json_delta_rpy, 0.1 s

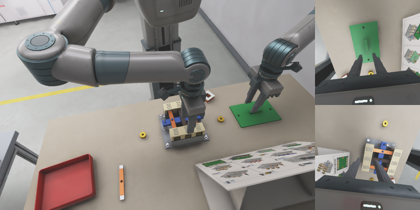R 550 -141 141, -1 -1 -100, -99 14 1, 56. L 539 168 72, 0 0 -100, 99 -17 0, 39. Base. Camera 851 -314 676, -61 15 -78, 34 94 -9

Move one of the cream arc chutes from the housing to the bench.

{"right": {"position": {"x": -0.6, "y": -0.7, "z": -4.1}}}
